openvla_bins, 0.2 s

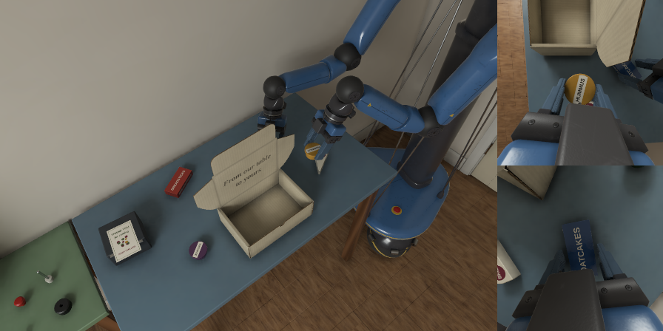R 81 -70 1263, -2 85 52, -96 -16 23, 63. L 208 -51 1095, -32 71 62, -42 -70 58, 54. Base. Camera 1000, -8 -61 -79

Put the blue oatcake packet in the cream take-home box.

128 137 133 128 128 128 171 128 128 128 128 128 128 136 128 128 128
